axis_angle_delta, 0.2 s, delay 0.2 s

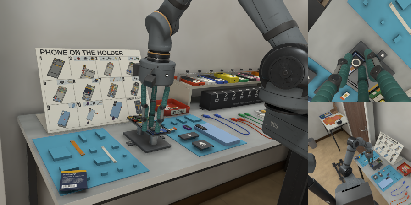R 386 -260 82, 0 -1 -100, 98 21 0, 29. Base. Camera 647 439 390, -34 -89 -30, -94 32 10

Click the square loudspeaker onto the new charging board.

position: -0.1 0.0 -0.9; rotation: 0.40 -0.91 -0.11 0.4; gripper: 2.7
base: 0.0 0.0 0.0
